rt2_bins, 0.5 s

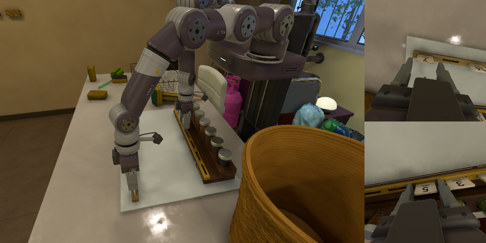R 289 31 62, 0 0 -100, 0 -100 0, 59. L 542 344 82, 0 0 -100, 0 -100 0, 59. Base. Camera 512 809 582, -22 -81 -54, -97 24 3

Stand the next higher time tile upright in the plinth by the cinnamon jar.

0 128 128 128 128 128 128 96 127 127 113 128 128 128 96 128 128 128
